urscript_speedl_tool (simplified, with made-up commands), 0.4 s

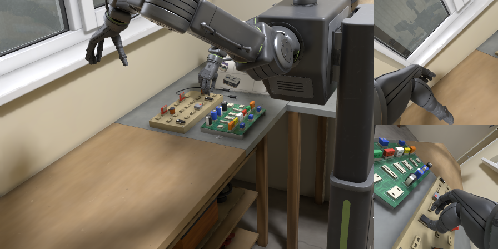R 33 724 1754, -10 99 5, -56 -1 -83, 21, tips 13 23 104, 20 56 106, 5 56 105, -9 34 55, -18 33 50. L -240 381 1191, 0 100 0, 86 0 -51, 81, tips 13 10 103, 18 -89 104, 3 -90 105, -11 -90 102, -24 -88 86. Base. Camera 796, -4 44 90, 100 9 0

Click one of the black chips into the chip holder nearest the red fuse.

right: speedl(in_tool([-0.001, -0.001, 0.007, 0.00, 0.00, -0.03]), a=5)
right: rq_move(182)
right: set_thumb([0.000, 0.000, 0.000])
right: set_index([0.000, 0.000, 0.000])
right: set_middle([0.000, 0.000, 0.000])
right: set_ring([0.000, 0.000, 0.000])
right: set_little([0.000, 0.000, 0.000])
left: speedl(in_tool([0.000, 0.002, -0.001, 0.00, 0.00, 0.00]), a=5)
left: rq_move(0)
left: set_thumb([0.000, 0.000, 0.000])
left: set_index([0.000, 0.000, 0.000])
left: set_middle([0.000, 0.000, 0.000])
left: set_ring([0.000, 0.000, 0.000])
left: set_little([0.000, 0.000, 0.000])
set_base([0.000, 0.000, 0.000])
